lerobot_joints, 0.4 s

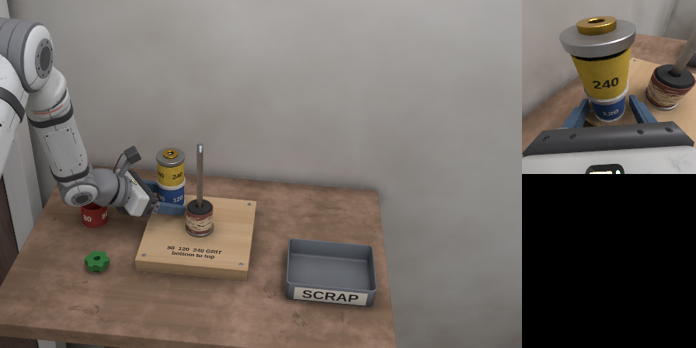R joints 5 52 109 -121 49 -19, 669 -195 826, 52 -69 -50, -80 -60 0, 73. Torso joints 489. Camera -427 -406 1695, 81 2 -58, 6 -100 6
{"j1.pos": 4.7, "j2.pos": 52.0, "j3.pos": 109.1, "j4.pos": -121.0, "j5.pos": 48.8, "j6.pos": -18.6, "grip.pos": 67, "t1.pos": 488.9}

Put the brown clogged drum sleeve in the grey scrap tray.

{"j1.pos": 2.3, "j2.pos": 49.1, "j3.pos": 115.1, "j4.pos": -120.4, "j5.pos": 50.3, "j6.pos": -15.7, "grip.pos": 73, "t1.pos": 489.0}
